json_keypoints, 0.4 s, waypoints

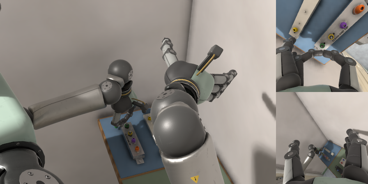R 503 -108 1345, 73 62 -29, 50 -77 -40, 126, tips 0 -75 145, 23 74 147, 0 74 147, -23 74 147. L 549 254 828, 8 2 -100, -93 -35 -8, 0, tips 0 10 127, 23 -77 145, 0 -4 128, -23 -82 144. Base. Camera 16 -624 1902, 41 62 -67, 84 -55 1
{"right": {"points": [415.8, -182.4, 1380.5, 467.1, -51.7, 1374.5, 539.5, -164.5, 1316.3], "thumb": [0.0, -75.3, 145.1], "index": [23.0, 73.6, 146.7], "middle": [0.0, 73.6, 146.7], "ring": [-23.0, 73.6, 146.7]}, "left": {"points": [538.9, 251.4, 948.0, 539.3, 250.1, 827.6, 557.9, 257.2, 829.2], "thumb": [0.0, 10.1, 126.8], "index": [23.0, -77.0, 144.8], "middle": [0.0, -3.7, 128.1], "ring": [-23.0, -82.3, 143.5]}, "base": [0.0, 0.0, 0.000]}

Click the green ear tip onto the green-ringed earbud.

{"right": {"points": [415.8, -182.2, 1380.7, 467.1, -51.6, 1374.4, 539.5, -164.5, 1316.5]}, "left": {"points": [542.2, 249.0, 946.2, 542.6, 247.8, 825.8, 561.2, 254.8, 827.5], "thumb": [0.0, 6.3, 125.9], "index": [23.0, -77.1, 144.7], "middle": [0.0, 2.3, 125.2], "ring": [-23.0, -78.2, 144.8]}}
